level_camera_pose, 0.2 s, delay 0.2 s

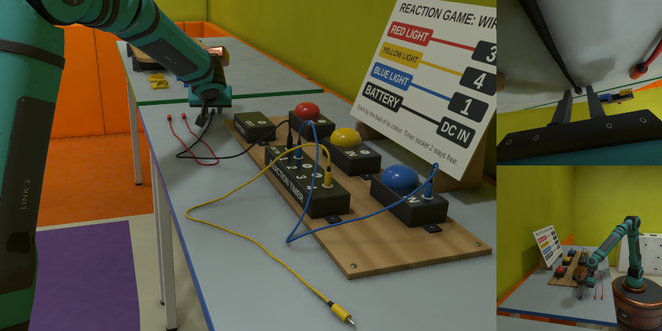R -97 403 1367, 0 60 80, -100 0 0, 26. Camera 418, 0 39 92, 100 -1 0
R476601592500560580400500500026

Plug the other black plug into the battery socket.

R476601592500560580400500500000
